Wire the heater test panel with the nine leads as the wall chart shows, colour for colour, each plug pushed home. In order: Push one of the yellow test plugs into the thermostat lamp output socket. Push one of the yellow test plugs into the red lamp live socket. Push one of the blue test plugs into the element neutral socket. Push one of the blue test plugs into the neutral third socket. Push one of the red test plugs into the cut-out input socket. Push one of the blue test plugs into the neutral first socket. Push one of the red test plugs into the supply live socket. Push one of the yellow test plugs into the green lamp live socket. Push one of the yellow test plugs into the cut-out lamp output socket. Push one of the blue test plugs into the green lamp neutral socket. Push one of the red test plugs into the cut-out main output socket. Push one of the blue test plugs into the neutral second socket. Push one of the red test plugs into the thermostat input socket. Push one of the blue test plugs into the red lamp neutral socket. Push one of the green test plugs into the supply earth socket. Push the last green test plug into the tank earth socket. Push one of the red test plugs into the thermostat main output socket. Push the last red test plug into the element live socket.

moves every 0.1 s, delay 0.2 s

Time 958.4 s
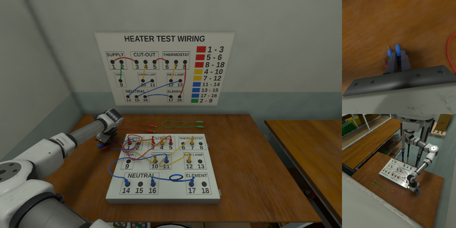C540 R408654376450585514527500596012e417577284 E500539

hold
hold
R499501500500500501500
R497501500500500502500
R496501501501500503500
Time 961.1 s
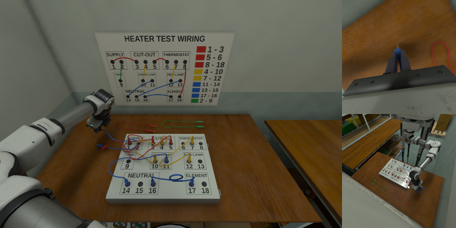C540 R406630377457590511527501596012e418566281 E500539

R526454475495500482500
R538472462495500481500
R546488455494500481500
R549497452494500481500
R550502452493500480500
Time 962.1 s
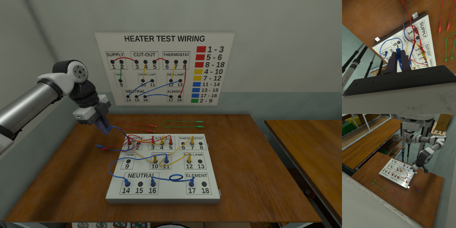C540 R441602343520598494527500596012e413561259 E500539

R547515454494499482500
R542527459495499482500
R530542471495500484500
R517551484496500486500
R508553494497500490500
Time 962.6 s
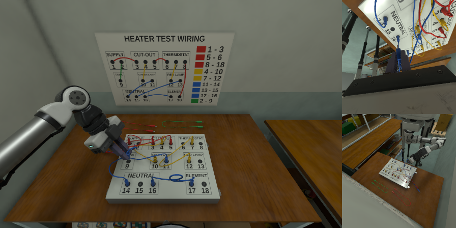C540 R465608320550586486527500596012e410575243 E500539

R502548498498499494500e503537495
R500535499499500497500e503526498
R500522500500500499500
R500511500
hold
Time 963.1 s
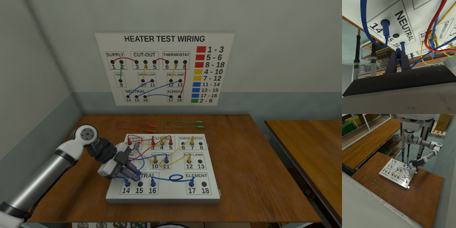C540 R470631315563575482527500596012e411595238 E500539

hold
hold
hold
R500501500499500499500
R500503501498500498500
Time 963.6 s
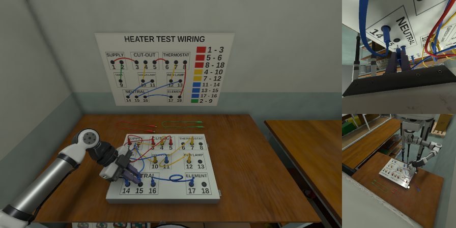C540 R470634315563575482527500596012e411596238 E500539

R499504501497500498500
R499505501
R500505500
R501505500
R500505500
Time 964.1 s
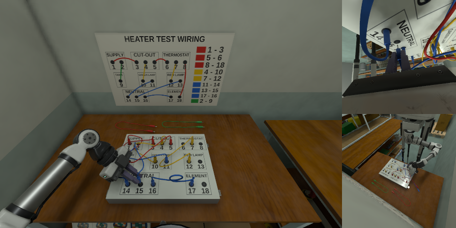C540 R470636315565574480527502596012e411597239 E500539

R500505500
R500505500
R500505500
R500505500
hold
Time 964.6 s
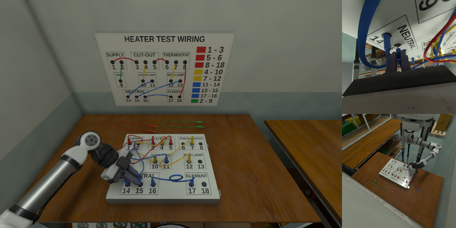C540 R470638315565574480527502596012e411598239 E500539

R500503500500500500500
hold
hold
hold
hold
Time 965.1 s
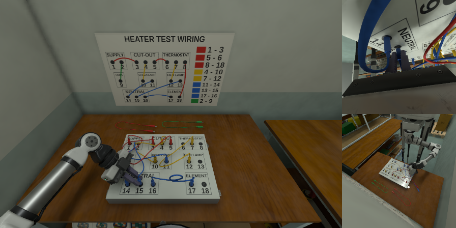C540 R470639315565573480527502596012e411599239 E500539

hold
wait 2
R501500499501500502500
R501501499
R501503499
R500505500500500500500
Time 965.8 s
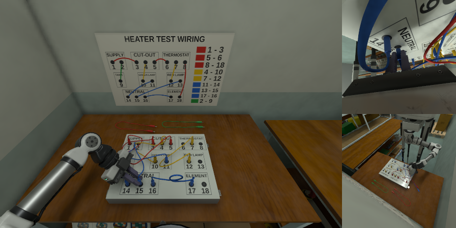C540 R470639315564575481527502596012e411598239 E500539

R500507500
R500508500
R500509500
R501511500
R500510500
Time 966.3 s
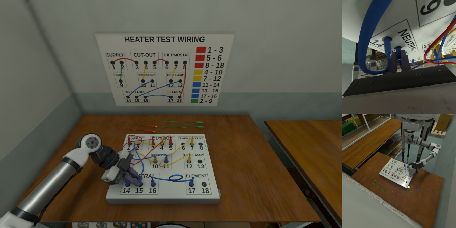C540 R470641316564574481526501596012e411599238 E500539

R500511500
hold
R500501501
R500501500
hold
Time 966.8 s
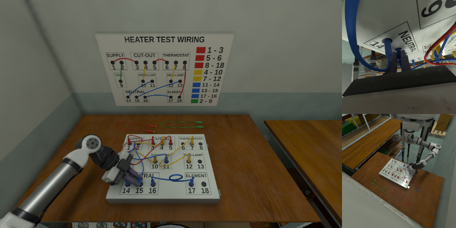C540 R470641316565574482526501596012e411600239 E500539

R500501500
hold
hold
R500501500500500500517
hold
hold
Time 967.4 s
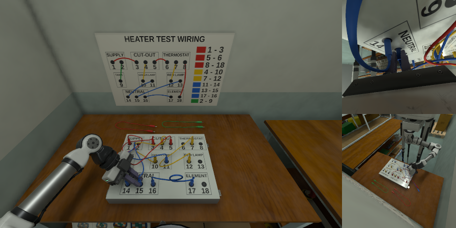C540 R470641315564575481526501596012e411599238 E500539

hold
hold
hold
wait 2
R492490502
R484477504501500501500
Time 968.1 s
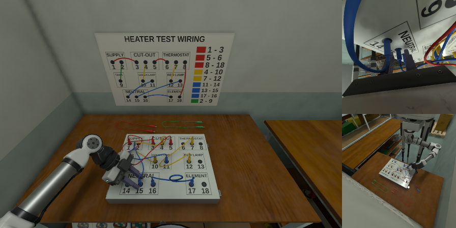C540 R470641315564575481526501596029e411599238 E500539

R482461504501499504500
R485450505502497507500
R485445509503495513500
R482446516504494518515
R473461528504493522500e502450518
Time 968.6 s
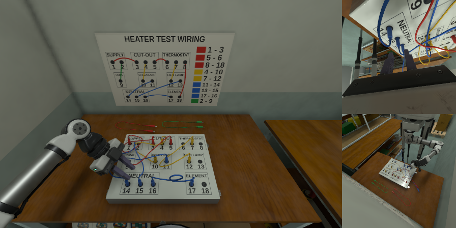C540 R463624318558580485524501597029e410589238 E500539

R463478540504492524500e503460526
R456491547503491525500
R454497548503491526500
R453500548502491527500
R453500548501491527500
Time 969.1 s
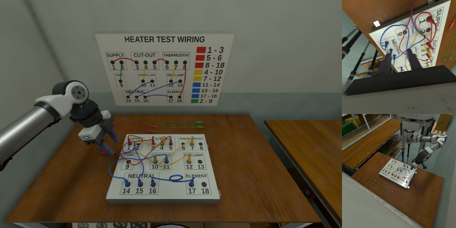C540 R445610335523597496509502600044e411565248 E500539

R454505548501491526500
R456512546500491526500
R464526536499492524500
R474538525499493522500
R485544513499494518500
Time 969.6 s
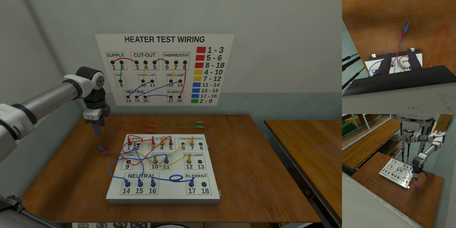C540 R423612359478598497493502600044e417552270 E500539

R494542506499496514500
R498535501499497510500
R500527499499498507500e500514510
R499517499e499511505
R500511500
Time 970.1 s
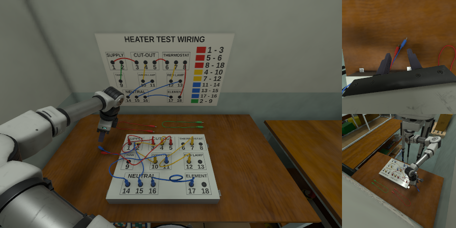C540 R417631364454589492484501599044e421556283 E500539

hold
hold
hold
R501500494501510501500
R502501489501521503500
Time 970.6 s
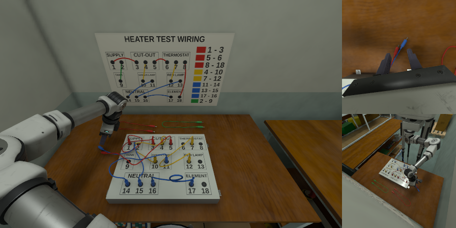C540 R417635364453588491484501599044e421559285 E500539

R502504488501526504500
R501508491500526504500
R501513492500526503500
R502515492501524503500
R502512493501515502500
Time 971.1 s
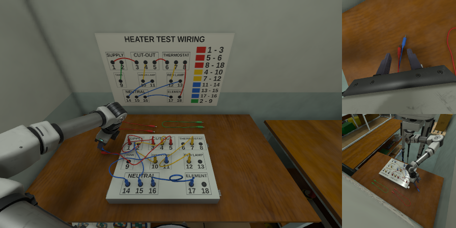C540 R418637360449585511521500598044e418557275 E500539

R501508496
R500504499
hold
hold
R500500500
